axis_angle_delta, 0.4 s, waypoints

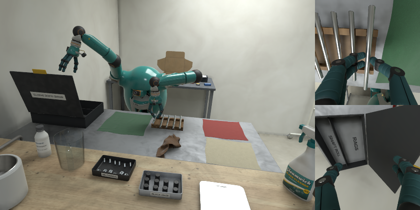R 590 -344 360, 25 -25 -93, 97 1 26, 120, tips 0 -69 145, 12 68 147, -12 68 146. L 473 191 59, 0 7 -100, 1 -100 -7, 9, tips 0 13 145, 12 -12 146, -12 -12 146. Base. Camera 1723 395 621, -92 -15 -36, -17 99 3

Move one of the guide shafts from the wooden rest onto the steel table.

right position: 0.0 0.0 0.0; thumb: 0.0 0.0 0.0; index: 0.0 0.0 0.0; middle: 0.0 0.0 0.0
left position: 2.7 -5.6 1.9; rotation: -0.14 -0.03 0.99 26.7; gripper: 0.0; thumb: 0.0 -0.5 -0.2; index: 0.0 0.4 -0.1; middle: 0.0 0.3 -0.1
base: 0.0 0.0 0.0
